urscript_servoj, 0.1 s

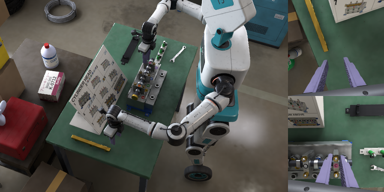R joints 85 35 -81 106 -93 97 -85, 434 -126 980, 0 0 -100, -42 -91 0, 21. L joints 82 50 -84 71 86 -88 -5, 550 376 921, -1 -1 -100, -43 -90 1, 45. Torso joints 399. Base. Camera 401 1168 2517, 1 -56 -83, -100 -8 4
servoj([1.4817, 0.6029, -1.4151, 1.8454, -1.6153, 1.6911, -1.4770]) # right
rq_move(213) # right
servoj([1.4256, 0.8662, -1.4726, 1.2316, 1.4930, -1.5307, -0.0802]) # left
rq_move(166) # left
set_torso([0.399])
set_base([0.000, 0.000, 0.0000])

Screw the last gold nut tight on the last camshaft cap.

servoj([1.4837, 0.6061, -1.4175, 1.8450, -1.6135, 1.6883, -1.9862]) # right
set_base([0.000, 0.000, 0.0005])
